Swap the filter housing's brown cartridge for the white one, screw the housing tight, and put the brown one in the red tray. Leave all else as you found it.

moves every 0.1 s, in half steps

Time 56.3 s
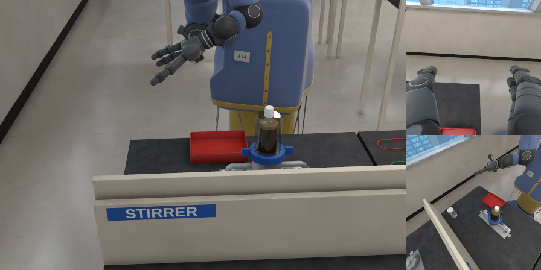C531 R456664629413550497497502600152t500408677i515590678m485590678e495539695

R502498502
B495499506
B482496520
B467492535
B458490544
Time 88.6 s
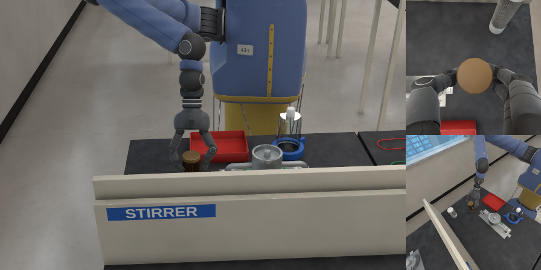C531 R484717562498590456400500504045t500466676i515532678m485534678e408605667

R502514502
hold
hold
hold
R500500500t500513497i500490498m500489498
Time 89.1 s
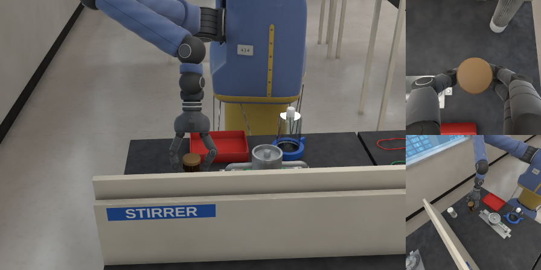C531 R484718562498590455400500504045t500466676i515532678m485534678e407608666

Rt500504499i500496499m500496499
Rt500499500i500501500m500501500
Rt500498500i500502500m500502500
Rt500497500i500503500m500503500
R502498502t500496500i500504500m500504500
Rt500488500i500513500m500512500
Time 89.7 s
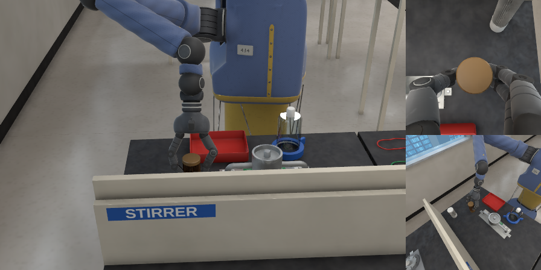C531 R484719562498590456400500504052t500461676i515535678m485538678e407608666

R502488502t500488500i500514500m500512500
R502470502i500511500
R502446502
R504424502
R500412496
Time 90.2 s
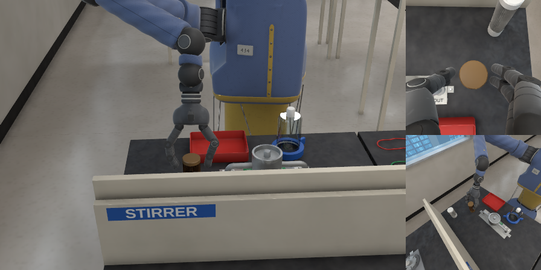C531 R484709562498589455400500504077t500450676i515549678m485549678e407604669

R493420485i500501500e509472513
R486438464500502500500e512478505
R476464443500504500500
R467482426498506502500
R461492414498506502500
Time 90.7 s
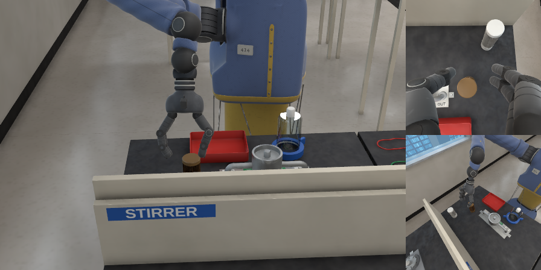C531 R479696551497590456400500507077t500450676i515549678m485549678e410600669

R457496407496506500500
R455498407496504500500e524520464
R457498409496504502500
R462496418496504502500
R469498431496504502500
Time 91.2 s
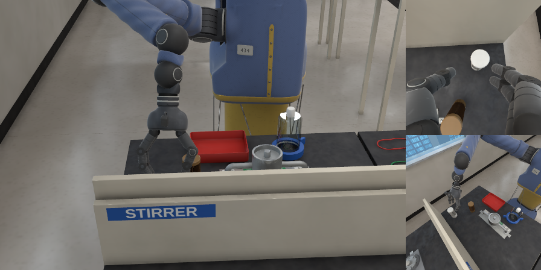C531 R468696527495589455401500510077t500450676i515549678m485549678e418604659

R477496451496504502500
R489496471
R495494485
hold
R500498500
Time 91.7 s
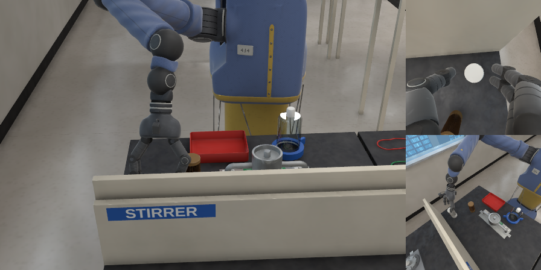C531 R464695519494588454401500512077t500450676i515549678m485549678e420605656

hold
hold
hold
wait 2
R504494502
hold
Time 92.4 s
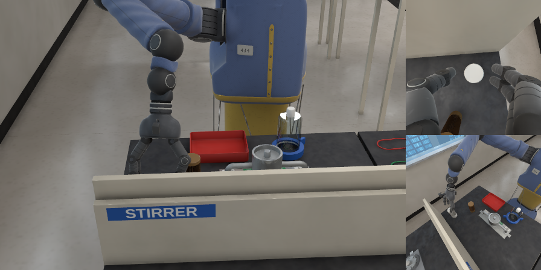C531 R464695518494588453401500512077t500450676i515549678m485549678e420606656

hold
hold
R500512500
R500532500
R498552498
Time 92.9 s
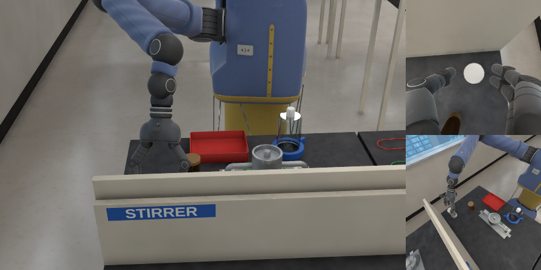C531 R464700518494588453401500512077t500450676i515549678m485549678e420607655

R500562498t500504500i500496500m500496500
R502568500t500505500i500495500m500495500
R502566502500502500500t500505500i500495500m500495500
R502552502t500505500i500495500m500495500e497528488
R502536502t500505500i500495500m500495500
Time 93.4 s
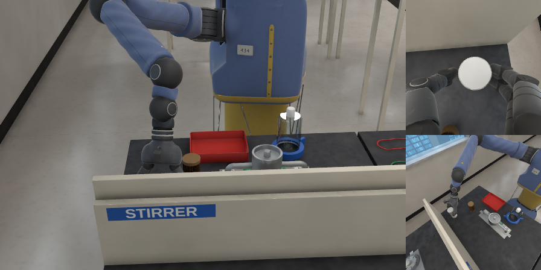C531 R463716518494588454401500513066t500455676i515544678m485544678e418615652

R502514502i500497500m500497500
R502502502i500498500m500498500
Rt500506499i500495499m500495499
Rt500503500i500497500m500497500
Rt500504500i500495500m500495500
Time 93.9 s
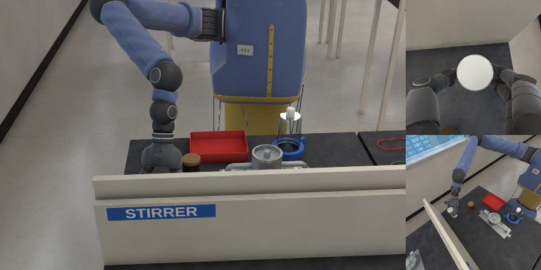C531 R463718518494588454401500513054t500462676i515538678m485538678e418616652

Rt500504501i500496501m500496501
Ri500496500m500496500
Rt500500501i500495500m500495500
Rt500503499i500497499m500497499
Rt500511497i500493498m500493498
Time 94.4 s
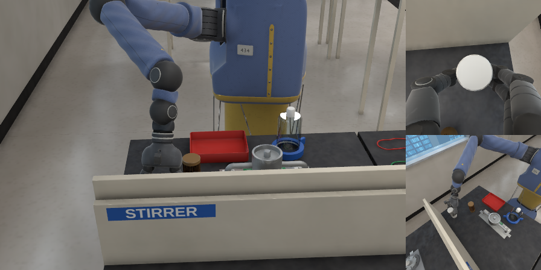C531 R463718518494588454401500513048t500464677i515534678m485534678e418616652

Rt500518495i500489497m500489497
Rt500519495i500487497m500487497
Ri500486497m500486497
hold
hold
R502472502
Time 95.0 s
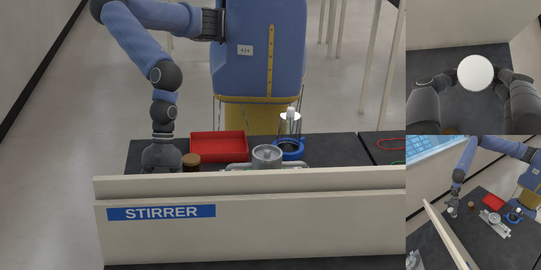C531 R463718518494588454401500513045t500466676i515534678m485534678e418616652

R502446502
R504414502
R508398505
R519390512
R536396526
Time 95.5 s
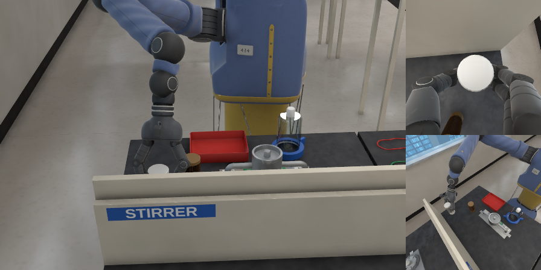C531 R466695519494588453401500513045t500466676i515534678m485534678e420607655

R558416540500496502500e520452518
R577438554499490506500
R590464563501486510500
R596484566501484510500
R598496566499484510500
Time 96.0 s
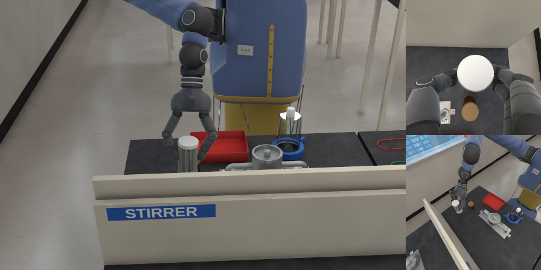C531 R487684534493587452400494503045t500466676i515534678m485534678e425595660

R596498568499484508500
R597498570501486508500e530474499
R598496568501488508500e539472496
R600496568501488508500e541474494
R598498568501486506500e541478492
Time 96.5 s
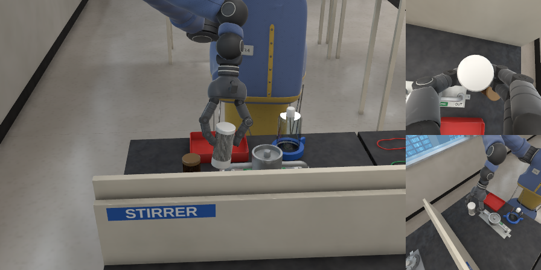C531 R509684550492587450401486492045t500466676i515534678m485534678e434587660

R596496568501486506500e545478492
R598496568501486508500e551478491
R598498568501488508500e557478492
R596496566499488506500e559476492
R594496566499488506500
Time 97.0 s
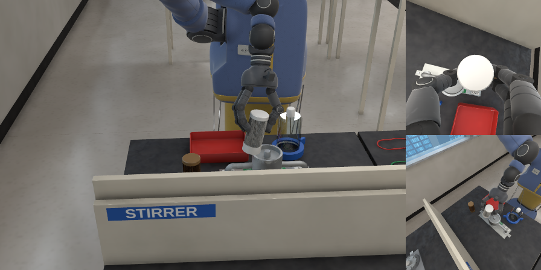C531 R536684570492586449404479480045t500466676i515534678m485534678e449580659

R588498563501488506500
R571506549501490506500
R549514533500492504500
R526526519
R511532509
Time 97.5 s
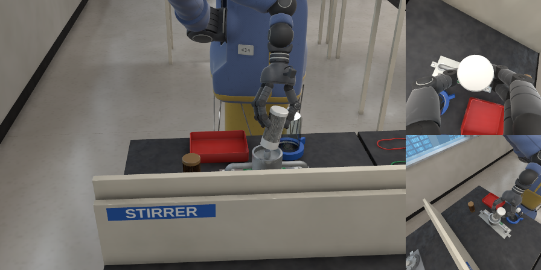C531 R549689579492585448407476473045t500466676i515534678m485534678e460577657

R504522504502500500500
R504506502
hold
hold
R502498502
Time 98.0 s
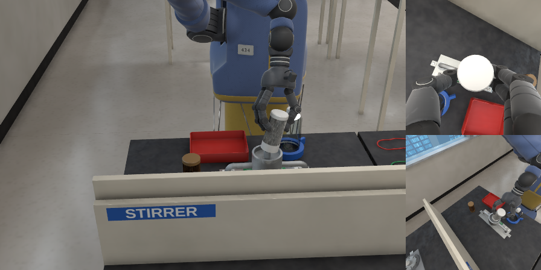C531 R550691579492586449407476473045t500466676i515534678m485534678e461578655

R502502502
R500506502
R498504500
R494502499
R492500499
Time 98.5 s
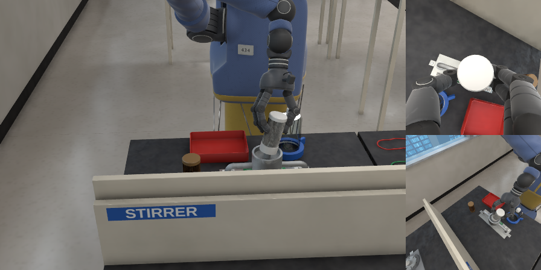C531 R549693579492586449407476473045t500466676i515534678m485534678e460579655

R490500499
R490500499501500494500
R488500497503500486500e449518505
R484500496504500482500e435524505
R484500498504500482500
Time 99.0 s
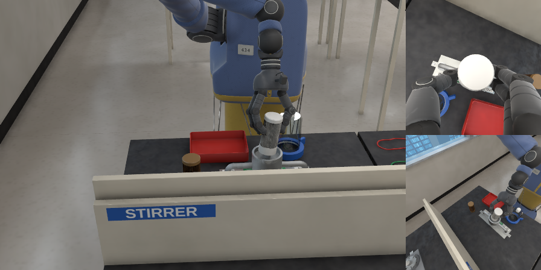C531 R546693578501587451405486473045t500466676i515534678m485534678e451582656

R486502499506500482500
R486502497506500481500
R488504497506500482500
R494506499503500490500
R500508500
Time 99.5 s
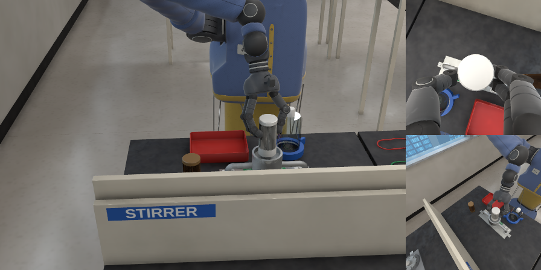C531 R543694577513588455404500472045t500466676i515534678m485534678e436590657

R504508500
R502508502
R502510502
R502508502
R502508502
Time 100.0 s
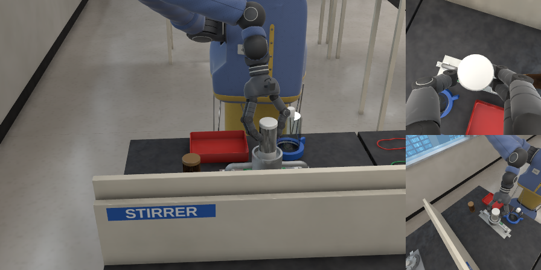C531 R543697577513588455404500472045t500466676i515534678m485534678e436591656

R502506500
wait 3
Rt500512497i500491498m500491498
R500496502t500503500i500498500m500498500
Rt500499500i500501500m500501500
Rt500498500i500502500m500502500
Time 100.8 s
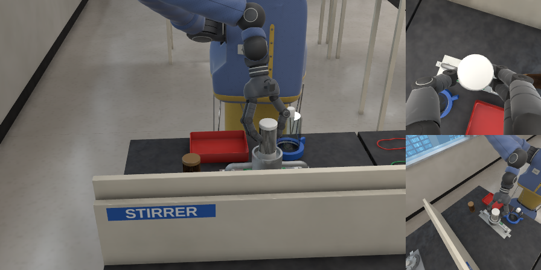C531 R543697577513588455404500472048t500464677i515535678m485534678e436591656

Rt500497500i500504500m500504500
Rt500495500i500505500m500506500
Rt500485500i500513500m500513500
Rt500486500
R504486500t500495500i500505500m500504500
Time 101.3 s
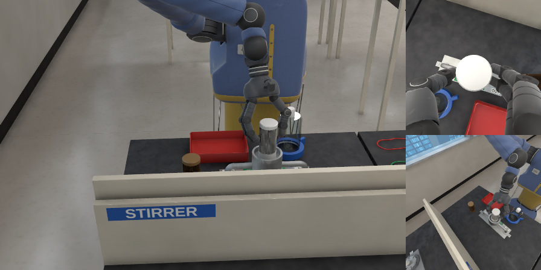C531 R543697577513588455404500472073t500451677i515546678m485546678e436591656

R504468500t500493500i500508500m500508500
R502444502t500487500i500514500m500514500
R502422504t500488500e497468530
R507414509e503462532
R514422520e505466529
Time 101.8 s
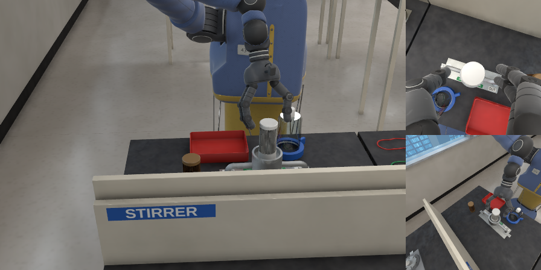C531 R544683578513588455404500472100t500438677i515560679m485560678e436584662

R525444535500496500500e504474521
R537464554502488500500m500501500e502480516
R547484571504480502500
R554496584504476502500
R557506588504480500500
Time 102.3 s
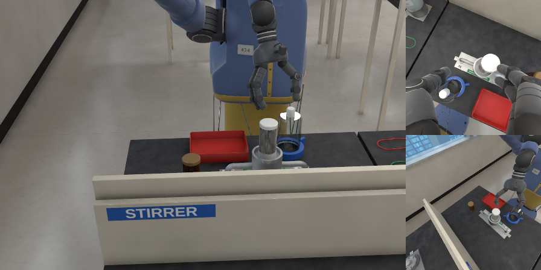C531 R552675591517589457407499463101t500438677i515561678m485561678e438579666

R557514588504486500500e516494498
R554524582502492500500e525492494
R549530573e527496489
R537530556e524500486
R524524539
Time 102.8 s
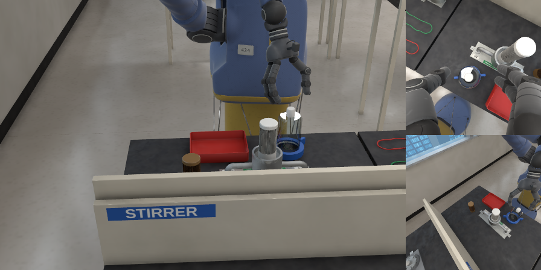C531 R566681612520589460411499455101t500438677i515561678m485561678e445576665

R516514524
R509506511
hold
R502498502
R502498502
hold
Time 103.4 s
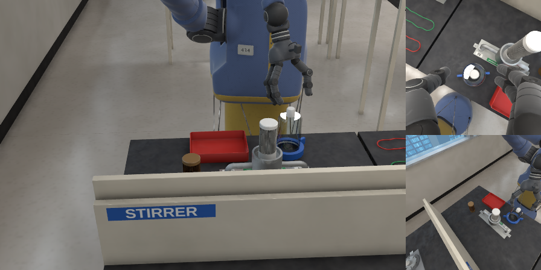C531 R567684616520590460411500455101t500438677i515561678m485561678e447576664

hold
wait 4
R500516502
R500538502
R498562502
R500576500t500504500i500497500m500496500e504538462
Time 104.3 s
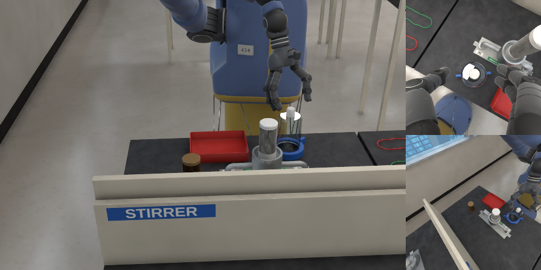C531 R567691615520590460411500455101t500438677i515561678m485561678e447580660

R500584502t500505500i500496500m500495500e508540461
R502580504500498500500e510542459
R502566504i500496500m500495500e508538465
R502546502500500500500t500501500i500496500m500496500
R502522502t500501500i500496500
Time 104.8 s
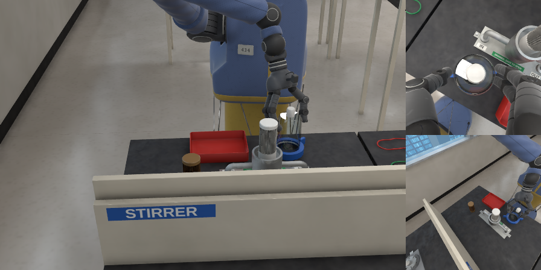C531 R567709615520590461411500454091t500442677i515556678m485555678e451588651

Rt500502500
Rt500501500i500499500m500499500
Rt500506500i500495500m500494500
Rt500504500m500495500
Rt500504500i500495500m500495500
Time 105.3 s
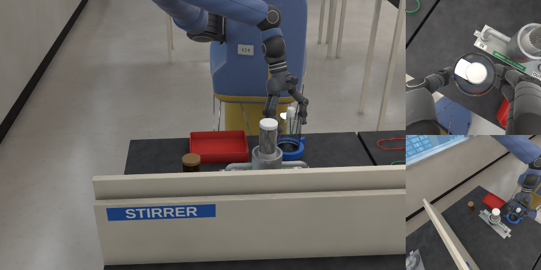C531 R567711615520590461411500454081t500447677i515550678m485551678e451589650

Rt500505500i500495500m500501500
Ri500495500m500501500
Rt500505500i500500499
Rt500505499i500496499m500495499
Rt500512498i500489499m500489499
Rt500519497i500482498m500483498
Rt500519497
Rt500521496i500482497m500483498
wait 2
R502476502
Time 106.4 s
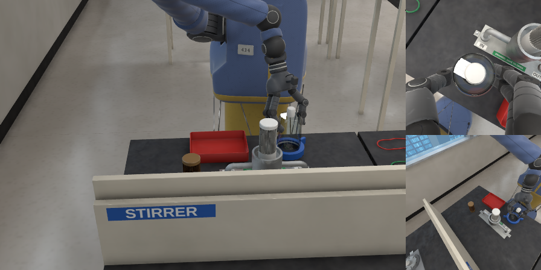C531 R567711615520590461411500454073t500452676i515546678m485548678e451589650

R502452502
R502424502
R502404500e479458546
R502392500e481452552
R502390502e481456550
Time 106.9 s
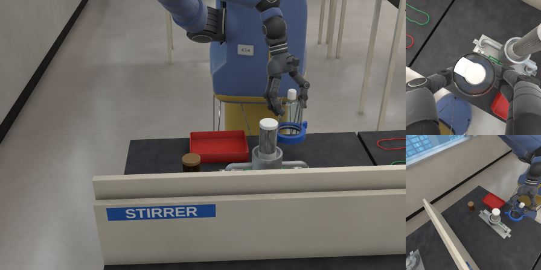C531 R566694615520590461411500454073t500452676i515546678m485548678e447580660

R502388500e483458551
R502390500e485462549
R500388496e487466547
R495390489e487468545
R485400472500504500500e486476539
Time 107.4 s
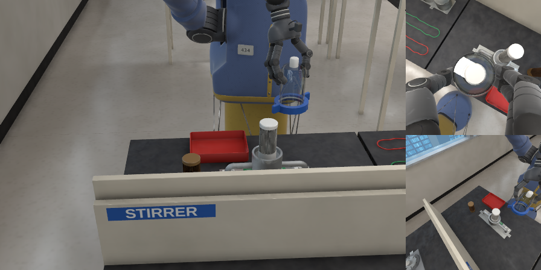C531 R566663614520590461411500454073t500452676i515546678m485548678e443569673

R472414455500508500500e489484529
R462438434500510500500e490494515
R454460421500514502500
R449480412500514502500
R447492412498514500500
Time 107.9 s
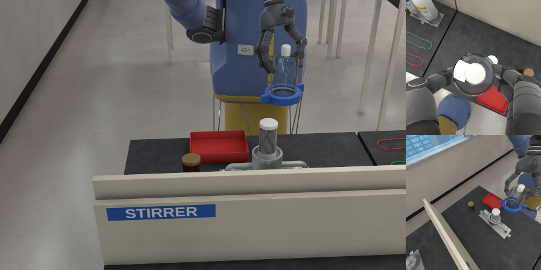C531 R555649597516590460407500463073t500452676i515546678m485548678e441567676

R446498414498514500500
R452502423498514502500e500514484
R466516440498510502500e502514484
R480534462498506502500e494520479
R490560483e489530473
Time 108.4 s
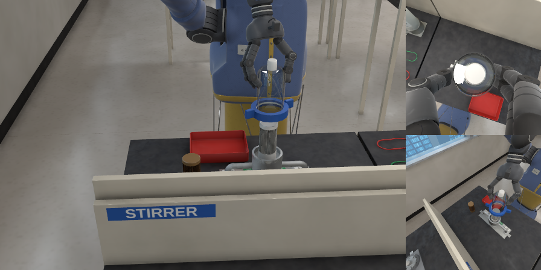C531 R544653578512590459404500472073t500452676i515546678m485548678e440572672

R498580496498502500500e487536469
R504590502498502502500e491536467
R506584503498500504500e501530466
R510574505497500510500
R513566507494500516500
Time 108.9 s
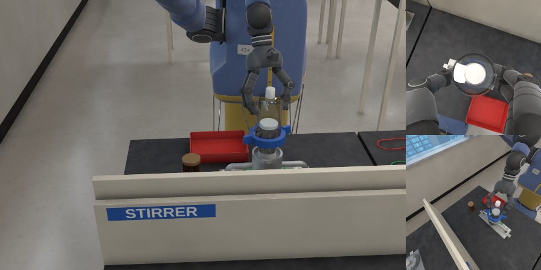C531 R544675577509590457404497473073t500452676i515546678m485548678e441579664

R513552507494500516500
R510538505497500512500
R506518503
hold
hold
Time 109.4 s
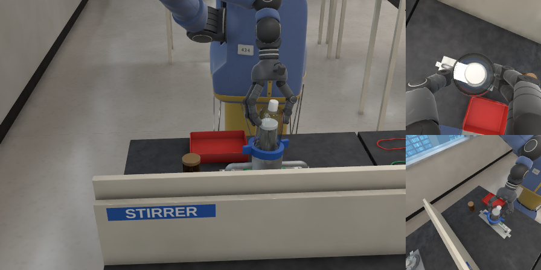C531 R545684577502589455404488473073t500452676i515546678m485548678e448579660

hold
hold
hold
hold
R502500504
R502504504
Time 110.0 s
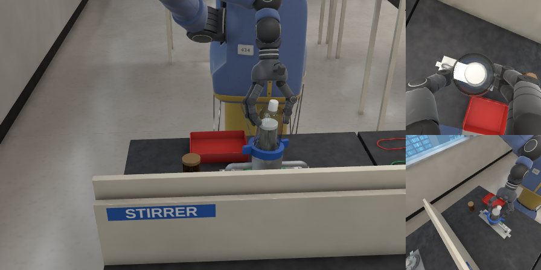C531 R545684578502589455404488473073t500452676i515546678m485548678e448579660

R504504504
R506500505
R510498505
R510498505
R510498505
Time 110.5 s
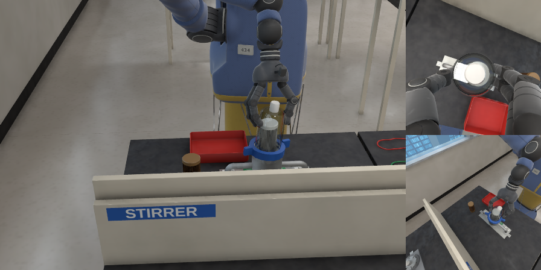C531 R546686578502589455404488473073t500452676i515546678m485548678e449580659

R510498505
R506498503
R500498500500500496500
R494498499501500492500
R490500499501498490500
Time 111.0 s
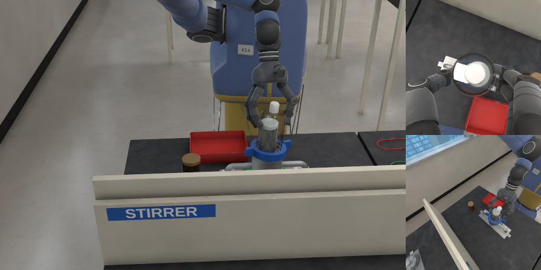C531 R546686578505589455404492473073t500452676i515546678m485548678e447581659

R490500499503498490500
R490500499503500490500
R492500499503500490500
R492500499
R492498499500500496500
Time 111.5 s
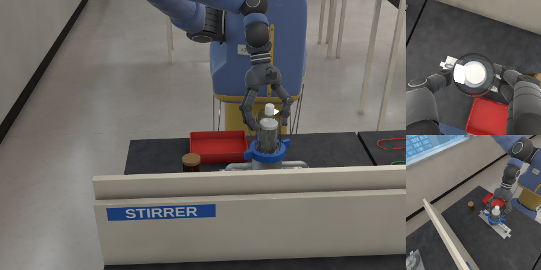C531 R543687577512590458404499472073t500452676i515546678m485548678e438586659

R496500502
R500504502e500504500
R504508502
R504508502
R502506502
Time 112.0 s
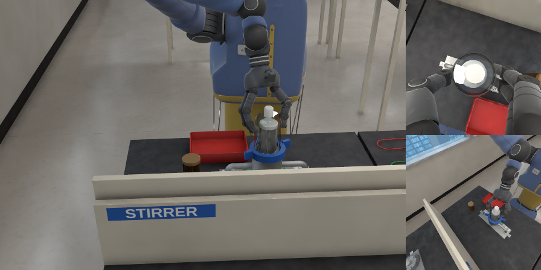C531 R543689577513590458404500472073t500452676i515546678m485547678e437587659

R502504502
R502506502
hold
R502496502
hold
hold
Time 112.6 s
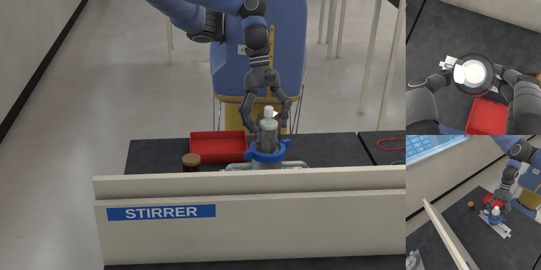C531 R543689577512590458404500472073t500452676i515546678m485547678e437587659

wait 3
Rt500517497i500486498m500487498
Rt500507500i500495500m500495500
Rt500499500i500501500m500501500
Rt500498500i500502500m500502500
Rt500497500i500503500m500503500
Rt500497500i500504500m500504500
Rt500490500i500511500m500511500
R501496506t500495500i500506500m500505500
R498494524502500496500t500493500i500508500m500507500
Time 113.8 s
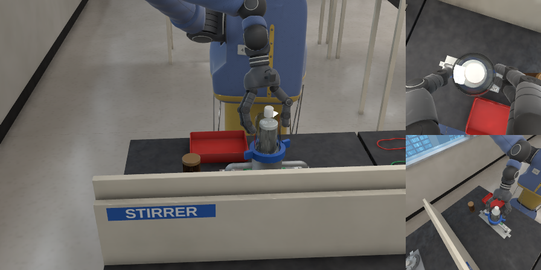C531 R543689578512590458404500472092t500442677i515556678m485557678e437587659

R494492544507498491500
R487490567512496483500m500503500
R484490581512494481500
R484490583512494481500e413532542
R488492575514494483500e424530539
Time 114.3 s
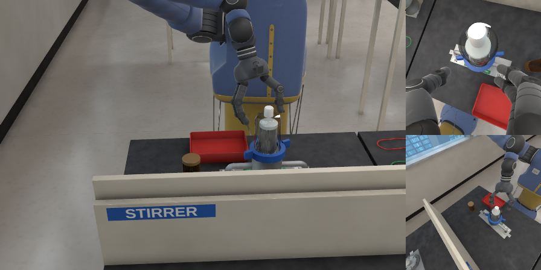C531 R540687595526590465406515470099t500438677i515560678m485560678e419592667

R492492556512496485500e441528530
R496494538507498491500e458522518
R498498520e477514508
R501498508502498498500e490508503
Re494506501
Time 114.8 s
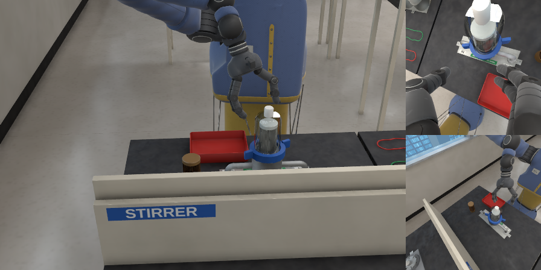C531 R538686603533590471408524469099t500438677i515560678m485560678e411595672

hold
Rt500502501i500499500m500500501
Rt500522506i500490504m500492505
Rt500551507i500475510m500475510
Rt500576497i500463510m500462510
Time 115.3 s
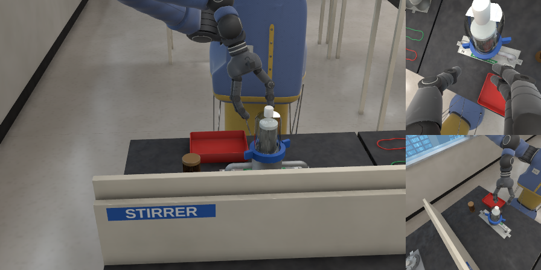C531 R538686603533590471408524469052t500473685i515547686m485547686e410595672

Rt500585476i500462506m500461505
Rm500473501
Rt500532481m500482498
Rt500523485i500486499m500486499
Rt500520486i500486498
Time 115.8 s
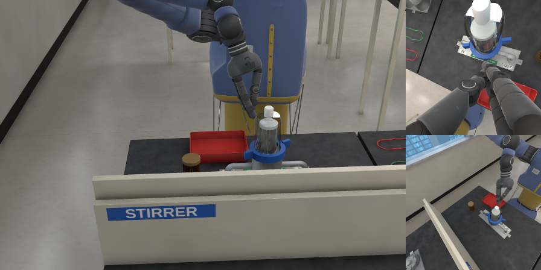C531 R538686603533590471408524469000t500523675i515530692m485529691e410595672

R508500503500500502500t500518487i500488499m500487499
R525506507497502510500m500487499
R547512509496504516500t500519485i500488499m500485498
R568520505496504522500i500489499m500486498e604470442
R574526500495504526500t500521483i500490499e627470435
